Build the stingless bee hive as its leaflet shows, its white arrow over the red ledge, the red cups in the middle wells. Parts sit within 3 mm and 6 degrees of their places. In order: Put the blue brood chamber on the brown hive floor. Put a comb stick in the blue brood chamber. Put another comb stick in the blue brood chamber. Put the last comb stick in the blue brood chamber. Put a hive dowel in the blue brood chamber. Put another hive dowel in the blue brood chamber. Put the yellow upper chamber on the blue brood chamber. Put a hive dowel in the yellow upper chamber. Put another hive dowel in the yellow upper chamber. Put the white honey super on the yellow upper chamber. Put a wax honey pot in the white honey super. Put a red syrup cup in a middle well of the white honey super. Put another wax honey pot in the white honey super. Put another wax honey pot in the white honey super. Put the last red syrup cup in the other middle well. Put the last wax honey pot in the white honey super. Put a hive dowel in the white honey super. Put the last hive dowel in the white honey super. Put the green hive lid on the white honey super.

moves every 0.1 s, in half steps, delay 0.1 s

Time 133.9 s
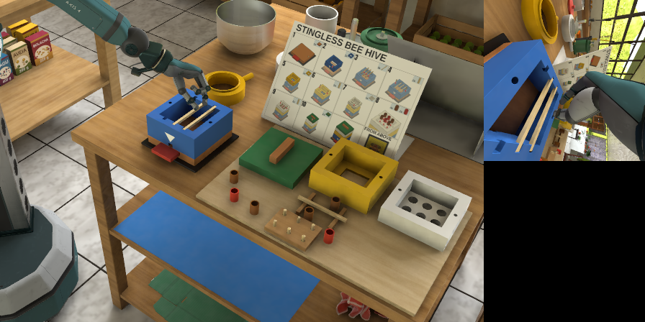C541 R481729569543575450577500564005t515532625i516561625m506543574e365639575

B563502542
B567503544
R500500500 B570503547
B573503548
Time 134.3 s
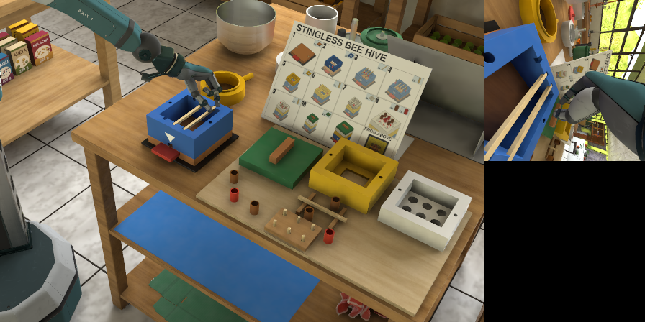C541 R490729569549575455568500574005t515532625i516562625m506543574e375639559

B574503549
B576504552
B576504552
B577504551
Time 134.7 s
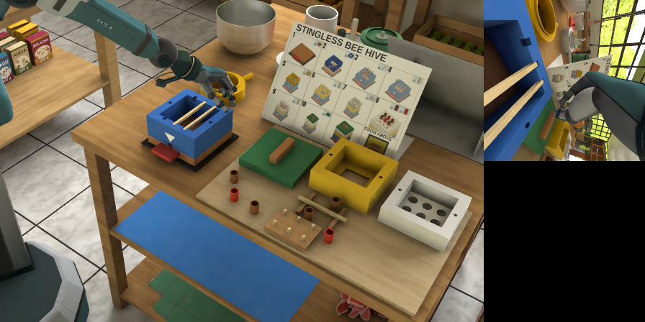C541 R501729570555575463556500583005t515532625i516562625m506543574e389639543

B575504549
B574504548
B571503546
B569503544
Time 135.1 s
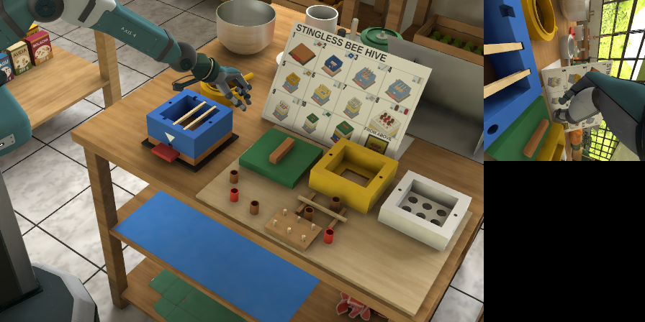C541 R512729572560575471544500590005t515532625i516562625m506543574e405639529

B565503544
B561503541
R499500502 B556502537
R500500500 B551502533
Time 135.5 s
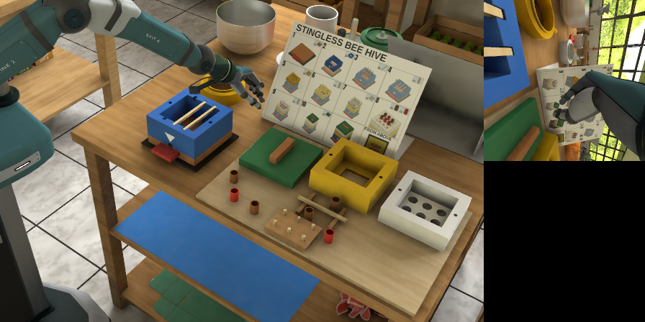C541 R521729575563575479532500595005t515532625i516562625m506543574e420639520

B545502530
B539501526
B532501520
B525501516
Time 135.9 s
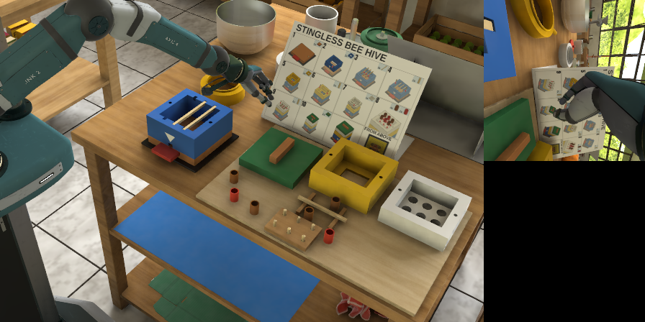C541 R528729577564575484524500597005t515532625i516562625m506543574e430639514

R499498497 B518501512
B511501507
R500500500
R499500502
